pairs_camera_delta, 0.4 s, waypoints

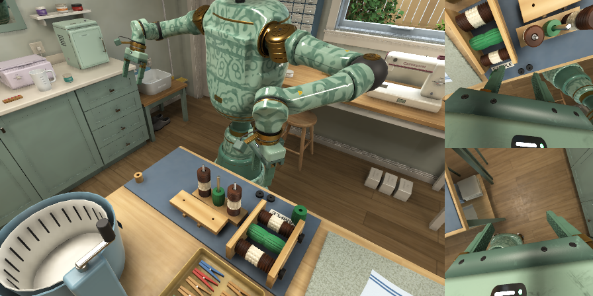R -410 -317 1100, -30 90 30, -73 -42 53, 110. L 108 72 673, -1 79 61, -37 -57 73, 57. Base. Camera 650, 0 -79 -62

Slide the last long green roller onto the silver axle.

R: position x=+0 y=+0 z=+0 | L: position x=+109 y=+55 z=+11 rotation rx=+0.7 ry=-14.1 rz=-11.0 | base forward=+0 left=+0 turn_left=+0.0
